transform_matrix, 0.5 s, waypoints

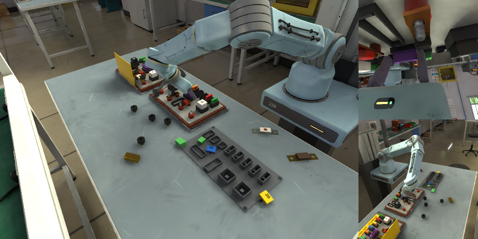R 444 -300 48, -51 -1 -86, 1 -100 1, 59. Base. Camera 871 320 533, -41 -64 -65, -81 58 -6
matrix: 0.857 0.012 -0.515 0.444 0.006 -1.000 -0.015 -0.300 -0.515 0.010 -0.857 0.048; gripper: 0.059
base: 0.000 0.000 0.000

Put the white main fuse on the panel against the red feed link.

matrix: 0.877 0.222 -0.426 0.437 0.198 -0.975 -0.102 -0.271 -0.438 0.005 -0.899 0.090
